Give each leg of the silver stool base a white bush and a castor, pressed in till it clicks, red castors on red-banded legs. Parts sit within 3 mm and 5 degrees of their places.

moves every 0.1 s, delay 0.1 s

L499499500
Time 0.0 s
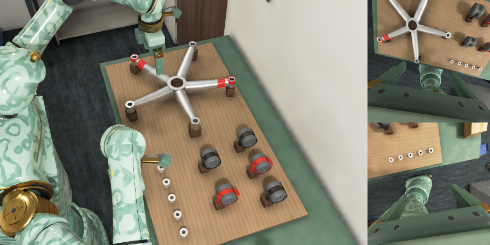C553 R475720366500600500533500406110e479692299 L484707473500600499534499406110e423669509

B501501496
R499499500 B503503486
L500500500 B506505471
B508507457
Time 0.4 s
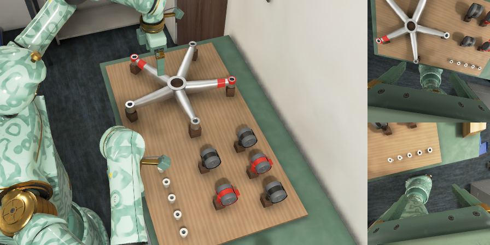C553 R475720364500600500531500405110e477692298 L486707471500600499532499405110e425669509

B511509444
B513511435
B515512428
R500500500 B515513424
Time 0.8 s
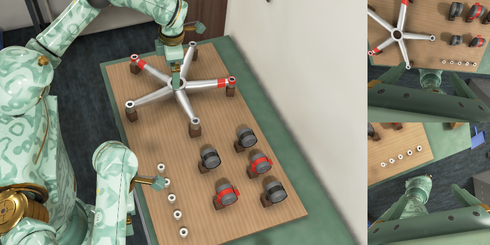C553 R472720354500600500515500401110e465692289 L501707457500600499516499401110e444669505

B516513423
B515512426
B514511432
B512510441
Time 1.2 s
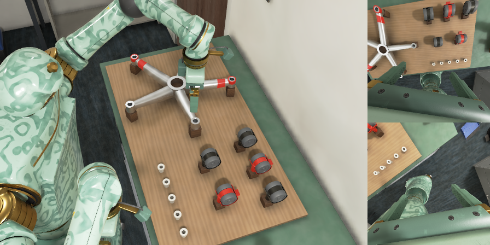C553 R465720341500600500493500400110e444692279 L516707436500600499494499400110e471669494

B510509450
B507507463
B504504478
hold
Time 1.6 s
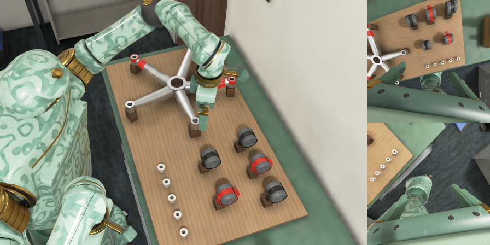C553 R460720334500600500480500402110e429692276 L522707421500600499481499402110e488669484

hold
hold
hold
hold
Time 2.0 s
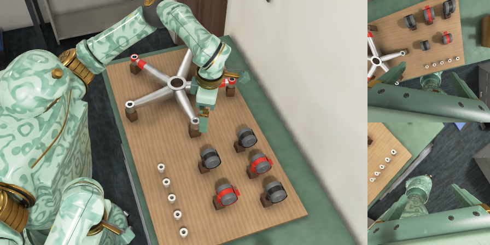C553 R459720334500600500479500402110e428692275 L522707421500600499480499402110e489669483

L495509500500499500500
L489519501500498500500
L483531502500496500500
L478538502500495500500
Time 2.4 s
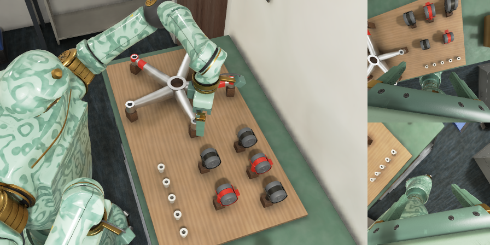C553 R460720334500600500479500402110e428692275 L520713421500600499482499402110e489671485

L475544502500494500500
L475544502500494500460
L475546502500494500460
L475545502500494500460
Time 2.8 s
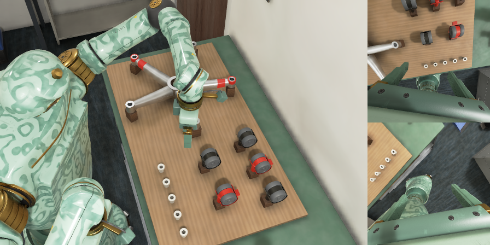C553 R460720334500600500479500402110e428692275 L510731422500600500491500400083e491677491

L476544502500493500474
L475544502500493500500e507522505
L475545502500494501500
L475545502500494501500
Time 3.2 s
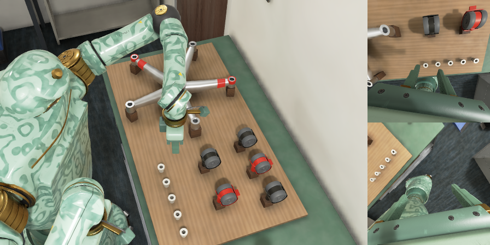C553 R459720334500600500479500402110e428692275 L501748422501600500499500400044e493685494

L476543502500495500500
L478539502500496500500
L482531502
L488520501
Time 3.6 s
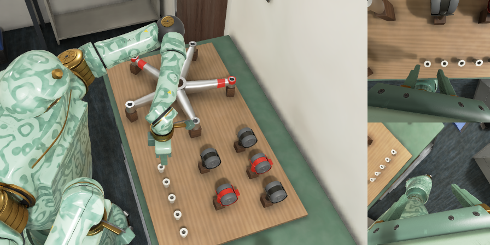C553 R459720334500600500479500402110e428692275 L490768423500600500507500400044e496695493

L494510501
L498503500
hold
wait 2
L499512500
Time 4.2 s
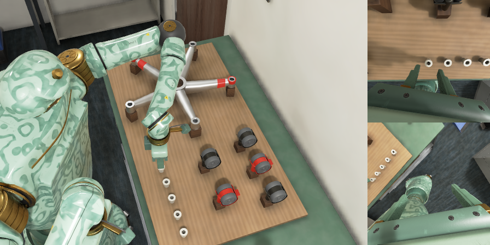C553 R460720334500600500479500402110e428692275 L488772423500600500507500400044e497698492

L499525501
L499528501
L500523501
L499514500
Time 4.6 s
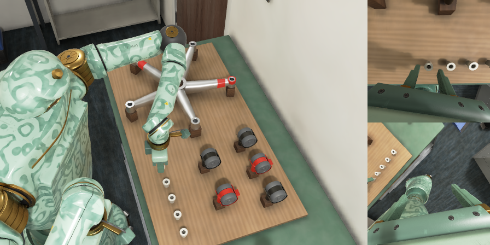C553 R459720334500600500479500402110e428692275 L488778423500600500507500400044e498703492

L499506501
hold
L500500500
hold
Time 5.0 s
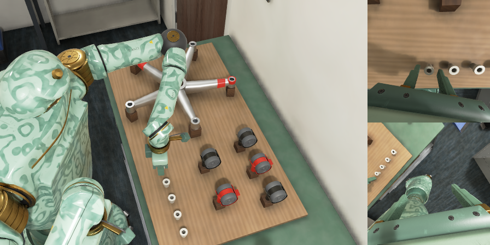C553 R460720334500600500479500402110e428692275 L488783423500600500507500400044e498706492

L499500500500500500460
L499500500500500500460
L500499500500500500468
L500499500
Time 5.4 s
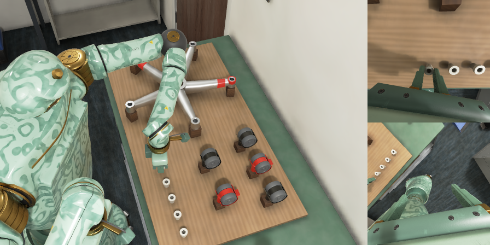C553 R459720334500600500479500402110e428692275 L488783423500600500507500400022e498706491

L500493501
L500483502
L504475506
L510473514500499500500
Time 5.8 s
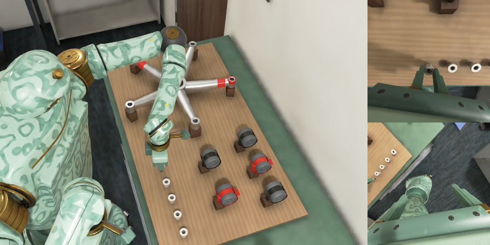C553 R460720334500600500479500402110e428692275 L488779424500600500507500400022e497704492

L518475524500498500500
L525478534500497500500
L529480540500496500500
L531481541501496500500
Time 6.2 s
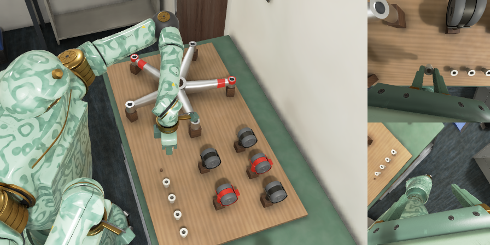C553 R460720334500600500479500402110e428692275 L497769435500600499510499401022e492698503

L531481542501496500500
L531481541501496500500
L531483542501496500500
L532487543501496500500
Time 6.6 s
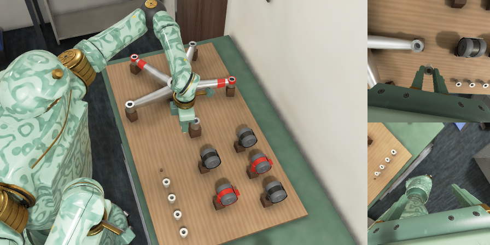C553 R459720334500600500479500402110e428692275 L509761452500600499516500401022e481697517

L533491544500496499500
L533495543500496499500
L533497544501496499500
L533497544501496500500
